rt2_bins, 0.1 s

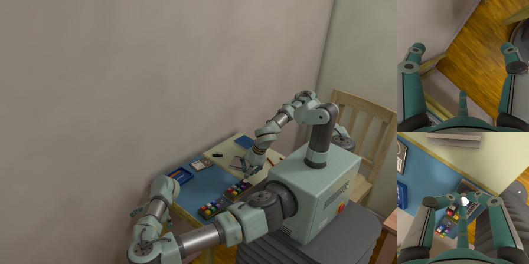R 393 -163 83, 26 3 -97, -97 4 -26, 18, tips 0 -16 146, 15 8 146, -16 9 146. L 419 368 105, 29 12 -95, -32 -92 -21, 142, tips 0 82 147, 71 -41 147, -71 -41 147. Base. Camera -406 955 1211, 58 -59 -56, -70 -72 2

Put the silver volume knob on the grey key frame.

0 128 149 128 128 129 142 250 128 128 128 128 128 128 128 128 128 128 128 128 128 128 128 0 128 128 128 128 128 128 128 128 128 128 128 128
